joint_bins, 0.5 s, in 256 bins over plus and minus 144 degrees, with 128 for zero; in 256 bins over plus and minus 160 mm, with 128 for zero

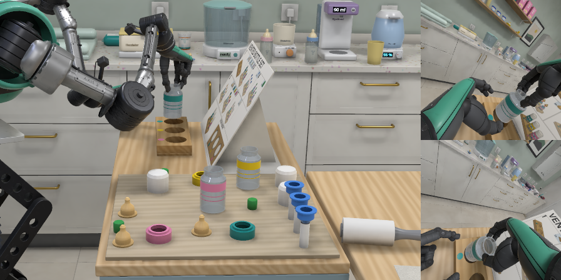R joints 56 20 -43 96 34 -87 26, 563 -42 141, 1 -1 -100, 94 34 1, 34, tips 14 22 124, 23 71 125, 6 71 125, -10 43 56, -22 42 51. L joints 108 4 -137 113 -156 92 38, 504 -4 89, 80 -48 -36, -51 -86 -1, 66, tips 15 -6 124, 24 -87 126, 6 -87 125, -10 -40 66, -22 -39 60. Torso joints 316. Base. Camera -542 -1703 642, 57 76 -32, 80 -59 2

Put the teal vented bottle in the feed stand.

126 129 126 128 125 131 128 51 128 128 128 128 128 128 128 128 128 128 128 128 128 128 128 128 128 128 128 128 128 128 176 128 128 128 128 128 128 128 128 128 128 128 128 128 128 128 128 128 128 128
